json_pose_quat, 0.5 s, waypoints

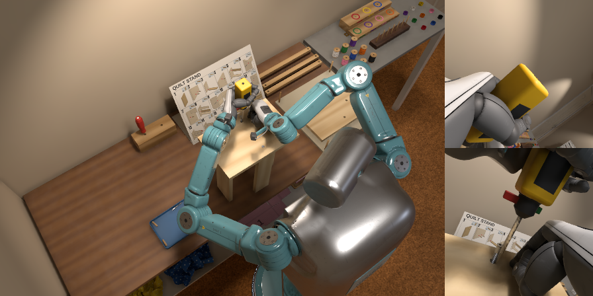R 491 -12 1187, 42 11 -90, 85 -40 34, 0, tips 21 44 81, 17 51 125, 6 43 75. L 487 -23 1339, -18 -98 6, -98 18 2, 0, tips 19 -38 119, 21 -51 121, 5 -43 120. Base. Camera -158 535 2397, 43 -28 -86, -57 -82 -2
{"right": {"position": [0.491, -0.012, 1.187], "rotation": [0.071, 0.811, 0.541, 0.211], "gripper": 0.000, "thumb": [0.021, 0.044, 0.081], "index": [0.017, 0.051, 0.125], "middle": [0.006, 0.043, 0.075]}, "left": {"position": [0.487, -0.023, 1.339], "rotation": [0.562, 0.444, -0.524, 0.461], "gripper": 0.000, "thumb": [0.019, -0.038, 0.119], "index": [0.021, -0.051, 0.121], "middle": [0.005, -0.043, 0.120]}, "base": [0.000, 0.000, 0.000]}

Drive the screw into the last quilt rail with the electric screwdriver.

{"right": {"position": [0.494, -0.014, 1.170], "rotation": [0.067, 0.814, 0.543, 0.193], "index": [0.016, 0.053, 0.125]}, "left": {"position": [0.494, -0.025, 1.321], "rotation": [0.573, 0.446, -0.513, 0.458], "thumb": [0.019, -0.057, 0.110], "index": [0.019, -0.032, 0.112], "middle": [0.005, -0.042, 0.119]}}
